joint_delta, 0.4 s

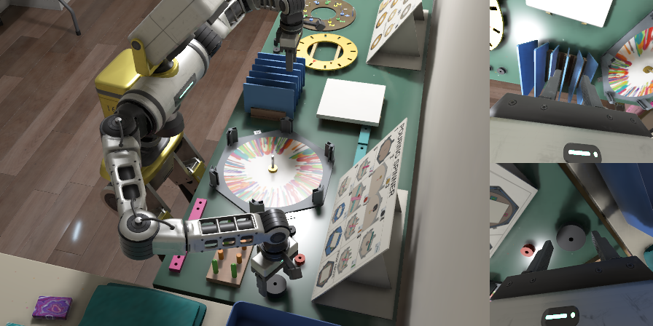R joints 83 54 -91 90 -94 84 -122, 482 -301 37, 0 0 -100, -38 -92 0, 74. L joints 142 96 -119 131 102 -111 46, 272 369 184, 0 0 -100, 14 -99 0, 39. Torso joints 350. Base. Camera 789 -1035 1227, -32 64 -70, 91 40 -5

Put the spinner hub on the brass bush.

R481496494493489478499500 B500500500
